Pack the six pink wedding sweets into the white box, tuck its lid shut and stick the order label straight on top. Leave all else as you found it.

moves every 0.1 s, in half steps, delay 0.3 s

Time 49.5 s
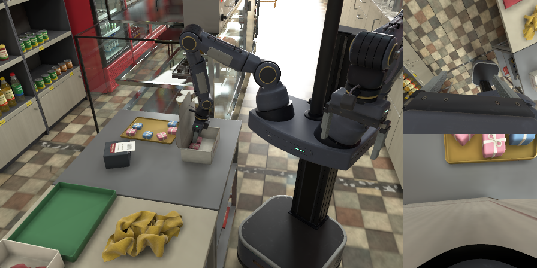C533 R483734603476597506523500597050e486600591 L583615413500600500429500571110e636558471

R510412463499498499500
R503436432499494499500
R495464408500490497500
R487480396501490499500
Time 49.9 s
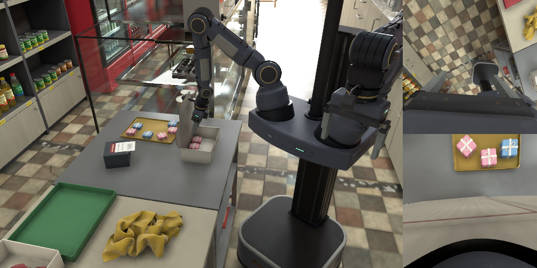C533 R483719602476597506523500597055e497582591 L583615413500600500429500571110e636558471

R487480390501488499500
R489480394500488497500
R489480391499490499500
R487480393499490499500
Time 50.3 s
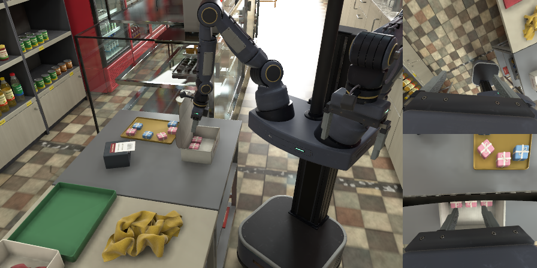C533 R483707584477597504518500598055e505573576 L583615413500600500429500571110e636558471

R487480393501488499500
R487480393501488499500
R487480396499490499500
R480482397499488499500
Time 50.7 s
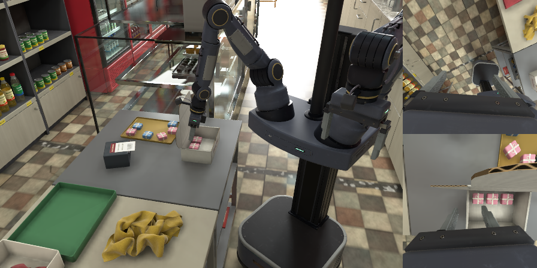C533 R480703562479598502510500599055e511570559 L583615413500600500429500571110e636558471

R471486408500488497500
R448494436500486497500
R428502472499486499500
R413512509499488499500
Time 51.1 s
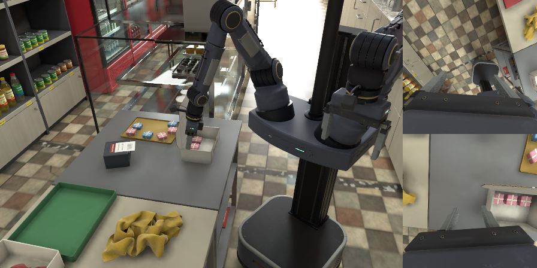C533 R477699540480598501502499600055e518570546 L583615413500600500429500571110e636558471

R406518531499490499500
R400520544499490499500
R401520545500488497500
R404520545501488499500
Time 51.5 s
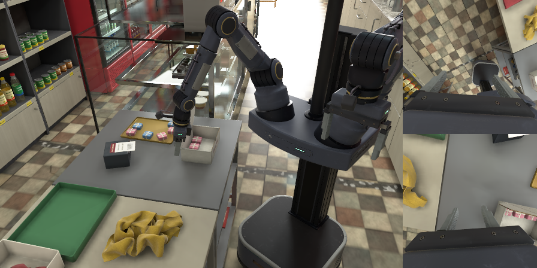C533 R466699531481598500493499600055e512575546 L583615413500600500429500571110e636558471

R406520549500488500500
R416522559499488499500
R428524572499488499500
R458524587500488500500
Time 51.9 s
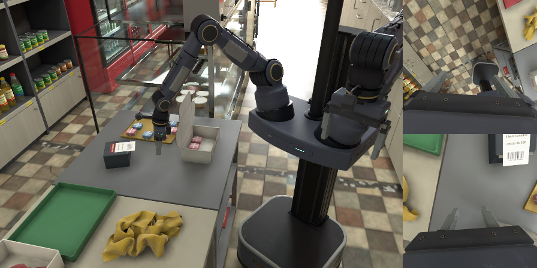C533 R446704538483599499486499599055e498584555 L583615413500600500429500571110e636558471

R484524600500488500500
R507522604499488499500
R520522605499490499500
R527522606501490499500
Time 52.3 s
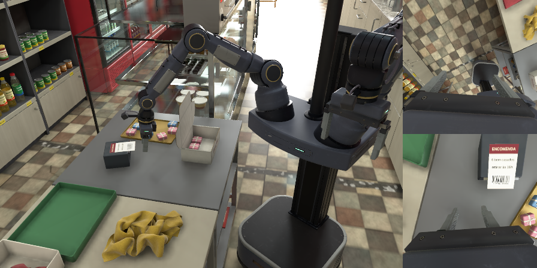C533 R428710554485599497476499597055e489594567 L583615413500600500429500571110e636558471

R527520604501490499500
R528520605500488497500
R528522605499488499500
R528522605500490500500
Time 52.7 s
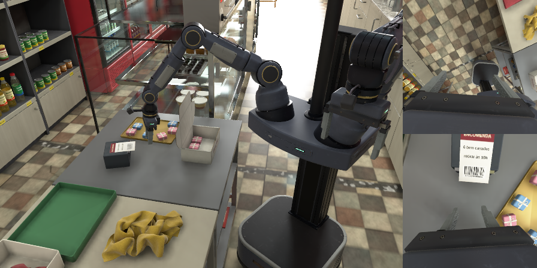C533 R430714573486599496469500595055e487595582 L583615413500600500429500571110e636558471

R527522604501490499500
R522518591501492499500
R520514576501492499500
R513508545
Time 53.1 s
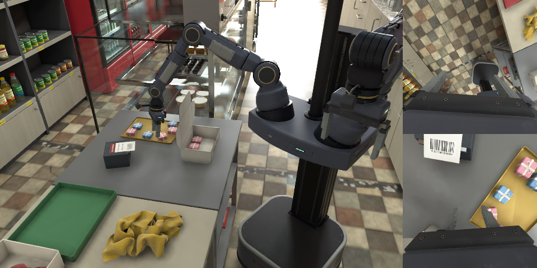C533 R435719594488599495461500592055e489598598 L583615413500600500429500571110e636558471

hold
hold
hold
R503524508
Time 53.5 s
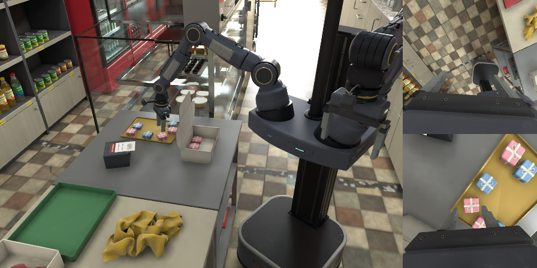C533 R439723613489599495456500590055e491601608 L583615414500600500429500571110e636558471

R508548515
R508556512
R503546506499500501500
R501530501
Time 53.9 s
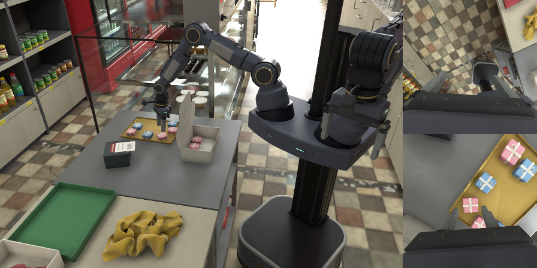C533 R439723613489599495456500590055e490602608 L583615413500600500429500571110e636558471

hold
R500500500
R501498499500500500497
R501500499
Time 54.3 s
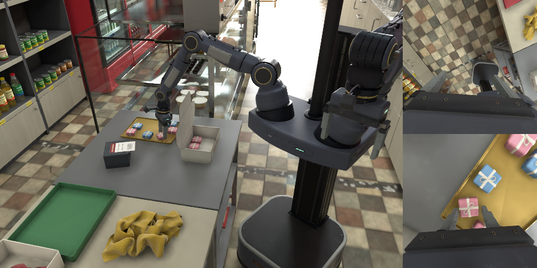C533 R440734615489599494456500590055e488611611 L583615413500600500429500571110e636558471

hold
hold
R503498500500500500497
hold
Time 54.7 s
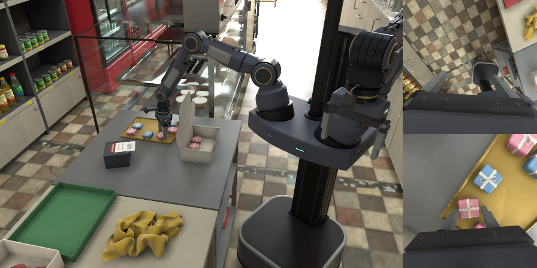C533 R439735615489599494456500590052e488611610 L583615413500600500429500571110e636558471

R503498500500500500497
hold
R501498501500500500497
hold
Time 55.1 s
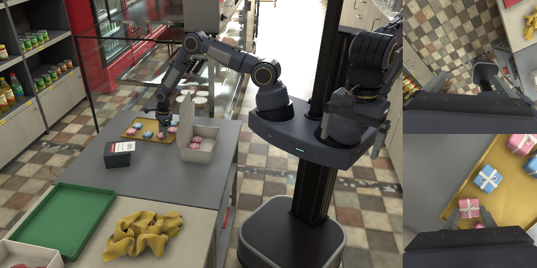C533 R440735615489599494456500590046e488611610 L583615413500600500429500571110e636558471

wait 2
R503472500
R504444501
R517422511503504500500
R533418523507508498500
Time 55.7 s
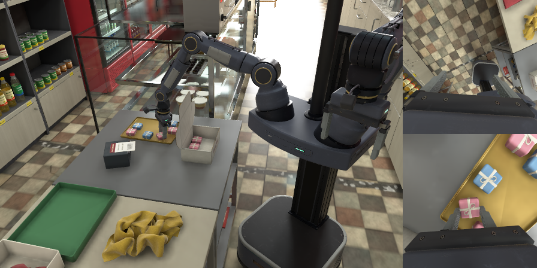C533 R440735615490599494456501590046e488611610 L583615413500600500429500571110e636558471

R550418538508510497500
R561420546510512495500
R568424550511514494500
R567424548511516494500
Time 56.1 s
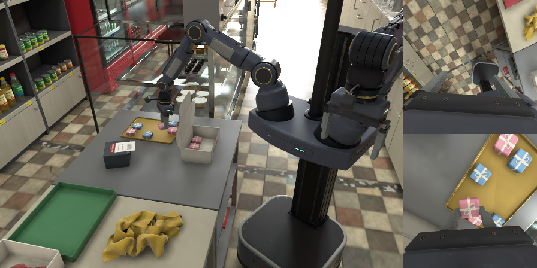C533 R444720618490599498459498591046e492599609 L583615413500600500429500571110e636558471

R568424550512516492500
R570424551512516492500
R570422551514514494500
R570424545511514494500
